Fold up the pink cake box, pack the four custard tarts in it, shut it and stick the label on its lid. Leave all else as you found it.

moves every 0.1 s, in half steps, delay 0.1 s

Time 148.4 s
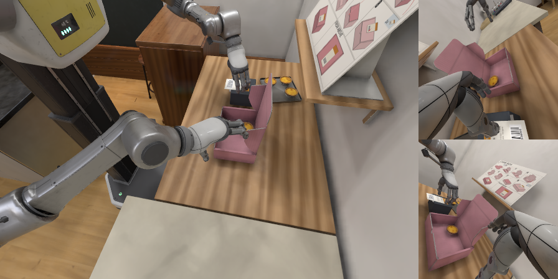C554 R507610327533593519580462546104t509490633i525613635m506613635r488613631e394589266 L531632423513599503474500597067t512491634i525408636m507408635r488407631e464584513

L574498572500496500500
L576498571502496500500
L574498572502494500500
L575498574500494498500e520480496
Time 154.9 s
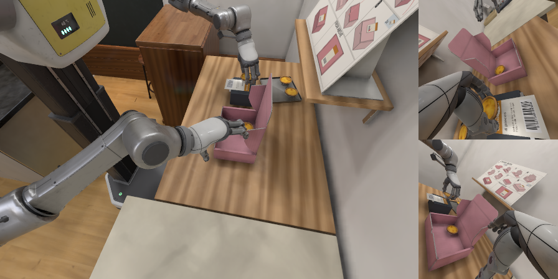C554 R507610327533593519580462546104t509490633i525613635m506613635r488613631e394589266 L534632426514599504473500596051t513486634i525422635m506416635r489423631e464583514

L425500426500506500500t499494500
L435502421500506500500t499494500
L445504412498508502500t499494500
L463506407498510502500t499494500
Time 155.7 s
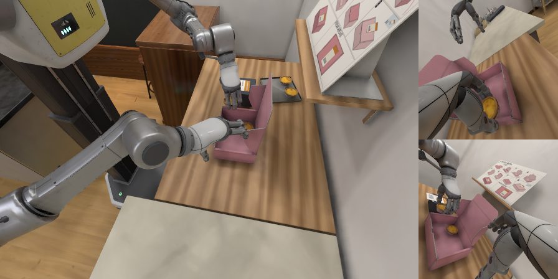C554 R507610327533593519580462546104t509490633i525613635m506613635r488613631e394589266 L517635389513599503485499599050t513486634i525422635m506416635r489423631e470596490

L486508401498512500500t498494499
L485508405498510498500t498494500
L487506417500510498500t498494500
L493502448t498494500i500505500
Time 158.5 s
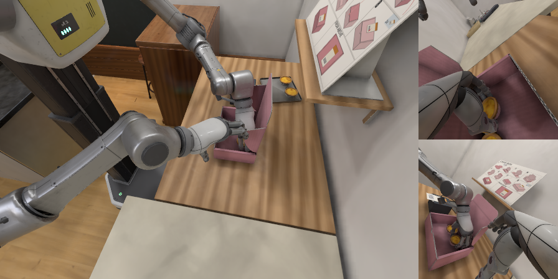C554 R507610327533593519580462546104t509490633i525613635m506613635r488613631e394589266 L530657361514599501494500600048t513485634i525423636m506417635r489423631e478598459

Lt497493499
Lt497493499
Lt499497500i500503500
Lt500501500i500500501m500499500
Li500499500r500499500
hold
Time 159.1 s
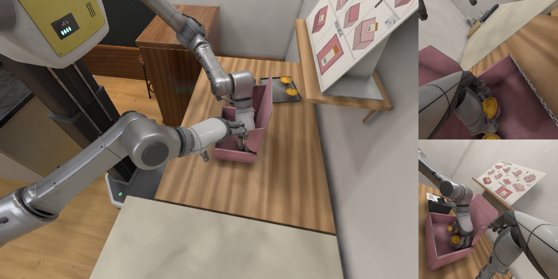C554 R507610327533593519580462546104t509490633i525613635m506613635r488613631e394589266 L530657360514599501494500600050t513486634i525422637m506417635r489423631e478598459

Lt500501500i500499499m500499500r500498500
Lt500501500i500499500m500498500r500498500
Lt499505500i500495500m500495500r500494500
Lt499508500i499488499m500492500r500488500
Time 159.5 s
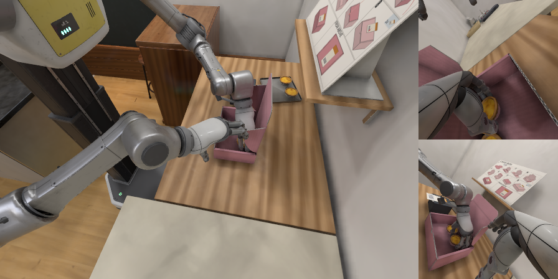C554 R507610327533593519580462546104t509490633i525613635m506613635r488613631e394589266 L530657360514599501494500600054t512488634i526420636m506415635r489421631e478598459

Li499486499r500488500
Lt499503500i500491499
L498500502i500497500
Lt500499500i500501500
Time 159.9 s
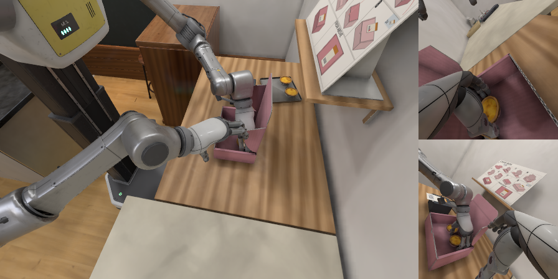C554 R507610327533593519580462546104t509490633i525613635m506613635r488613631e394589266 L530657360514599501494500600071t511495634i525407635m507408635r489408631e478598459

L495486505t500498500
L491460508t500498500
L474444515t500497500
L449442524
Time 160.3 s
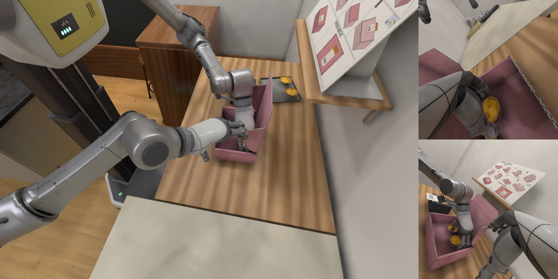C554 R507610327533593519580462546104t509490633i525613635m506613635r488613631e394589266 L529652361514599501494500600069t511493634i525408635m506408635r489408631e478598462

L432448537
L429448546t500499500e473514554
L449456564500496502500e475508564
L479466587501492504500
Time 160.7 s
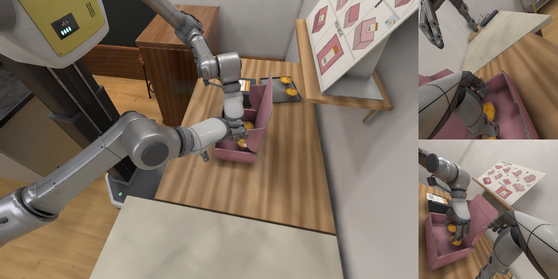C554 R507610327533593519580462546104t509490633i525613635m506613635r488613631e394589266 L516641369514599501493500600067t512491634i525408635m506408635r489408631e473600475

L503476603501488504500
L512480612501488504500
L512480612501488504500
L512478610501488504500
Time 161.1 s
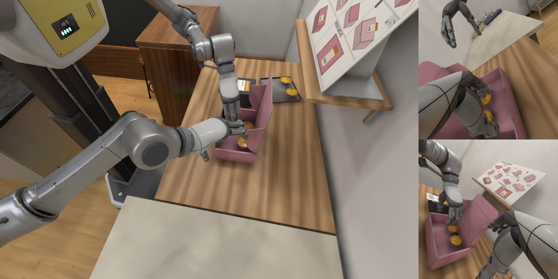C554 R507610327533593519580462546104t509490633i525613635m506613635r488613631e394589266 L517636390512599502485500599067t512491634i525408635m506408635r489408631e468596493

L520480606500486502500
L531482604500482500500
L550486593500476500500
L569492577500468498500
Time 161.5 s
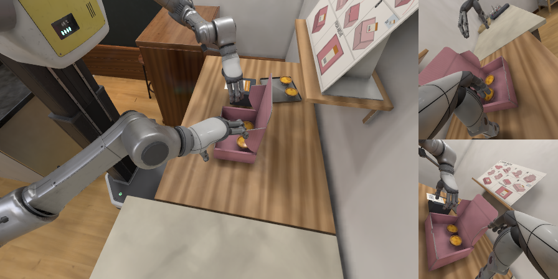C554 R507610327533593519580462546104t509490633i525613635m506613635r488613631e394589266 L522633411511599502474501597067t512491634i525408635m506408635r489408631e463590508

L585496562497464496500
L591498552499462496500
L595498550499460494500e506514477
L594500548499460494500
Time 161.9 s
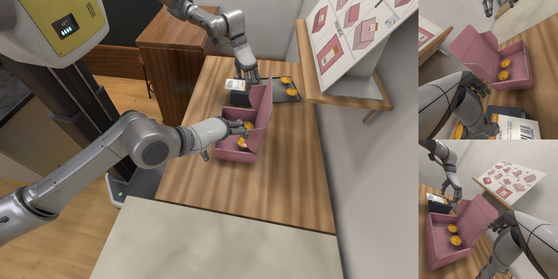C554 R507610327533593519580462546104t509490633i525613635m506613635r488613631e394589266 L540632424512599504450502587067t512491634i525408635m506408635r489408631e464590508

L593506544497460492500
L597514539496462491500
L599524529495466487500
L599534516495468485500
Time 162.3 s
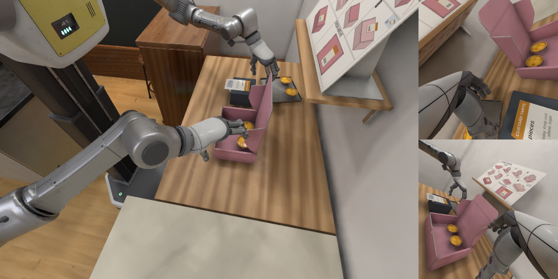C554 R507610327533593519580462546104t509490633i525613635m506613635r488613631e394589266 L560634433515599505429507570067t512491634i525408635m506408635r489408631e466593500

L598542510495470483500
L597542507495470483500
L592542505495472483500
L588540504495474483500
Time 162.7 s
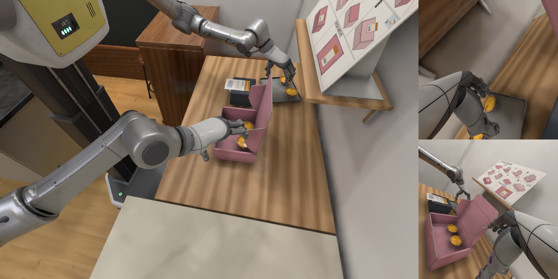C554 R507610327533593519580462546104t509490633i525613635m506613635r488613631e394589266 L581642436523597504417517553067t512491634i525408635m506408635r489408631e471598485

L565532502495480487500
L530516498
hold
L498496498
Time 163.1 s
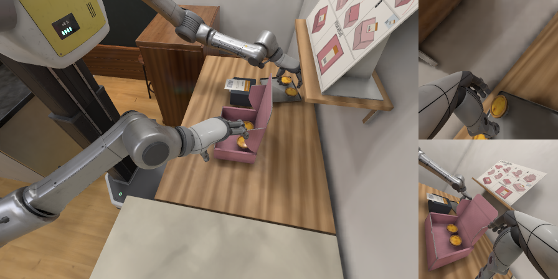C554 R507610327533593519580462546104t509490633i525613635m506613635r488613631e394589266 L593648437529596504413524542067t512491634i525408635m506408635r489408631e474598476

hold
hold
hold
L497498496
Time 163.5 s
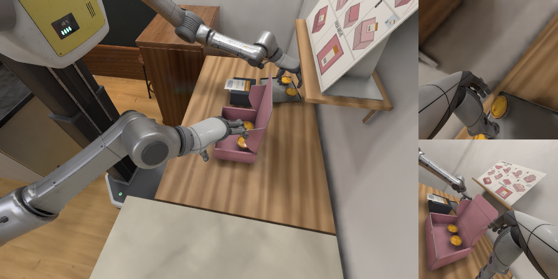C554 R507610327533593519580462546104t509490633i525613635m506613635r488613631e394589266 L593648437529596505413525543067t512491634i525408635m506408635r489408631e474598476

L497498496
hold
hold
L508512490502500510500t500501500i500498500m500498500r500498501
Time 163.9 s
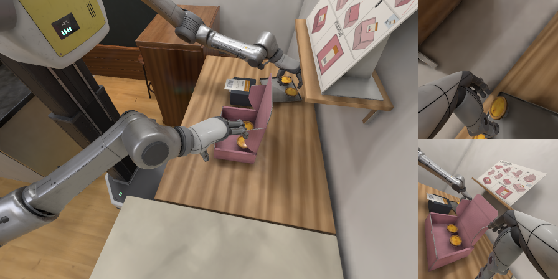C554 R507610327533593519580462546104t509490633i525613635m506613635r488613631e394589266 L593648436529595505413525543067t512491634i525408635m506408635r489408631e474599476

L517524483502500522500t499504500i500495500m500496500r500495501
L519528482502500524500m500496500
L510526488504500522500
L503524495503500518500
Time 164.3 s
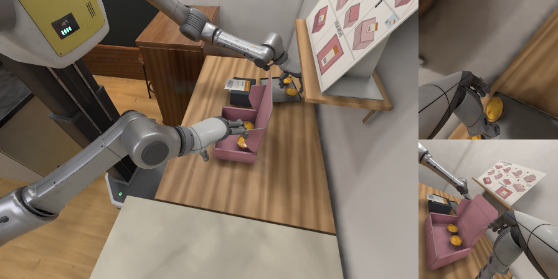C554 R507610327533593519580462546104t509490633i525613635m506613635r488613631e394589266 L596654433516598506411512543074t511494634i525403635m507404635r489403632e484592468

L498520500503500514500
L496512503501500508500
hold
hold
